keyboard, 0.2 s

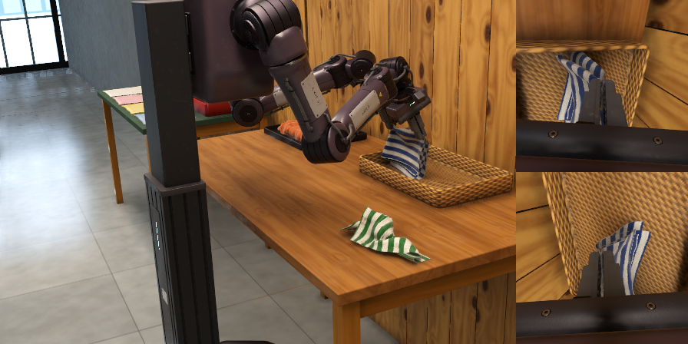R 425 451 1677, 40 90 17, -83 44 -35, 3. L 369 450 1809, 41 90 17, 82 -44 35, 4. Base. Camera 588, -2 30 95, 100 6 0

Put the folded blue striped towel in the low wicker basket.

R> d12 f7 w5 j1 L> d12 f7 w6 j1
